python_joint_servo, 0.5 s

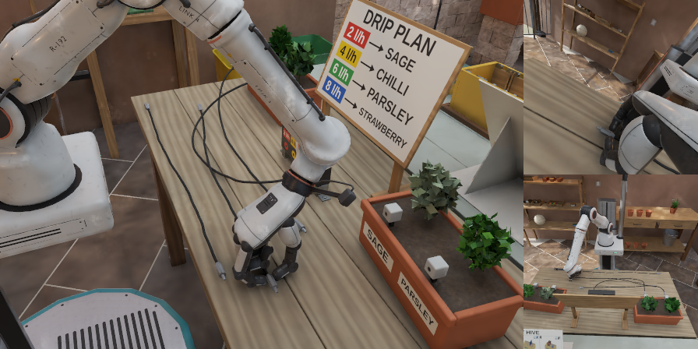R joints 23 45 97 -47 85 150, 443 -288 -3, 1 -18 -98, -100 1 -1, 1, tips 25 50 155, 25 84 157, 9 61 105, -14 57 93, -30 55 84. Torso joints 518. Base. Camera 211 -817 683, 31 75 -59, 92 -38 0
arm.servo_j([0.407, 0.783, 1.698, -0.822, 1.476, 2.617])
arm.gripper.move(0.001)
arm.move_thumb(0.025, 0.050, 0.155)
arm.move_index(0.025, 0.084, 0.157)
arm.move_middle(0.009, 0.061, 0.105)
arm.move_ring(-0.014, 0.057, 0.093)
arm.move_little(-0.030, 0.055, 0.084)
torso.move(0.518)
base.move(0.000, 0.000, 0.000)

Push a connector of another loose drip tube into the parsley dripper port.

arm.servo_j([0.407, 0.778, 1.699, -0.823, 1.479, 2.615])
arm.gripper.move(0.000)
arm.move_thumb(0.026, 0.061, 0.150)
arm.move_index(0.027, 0.073, 0.151)
arm.move_middle(0.009, 0.061, 0.100)
arm.move_ring(-0.014, 0.057, 0.089)
arm.move_little(-0.029, 0.056, 0.080)
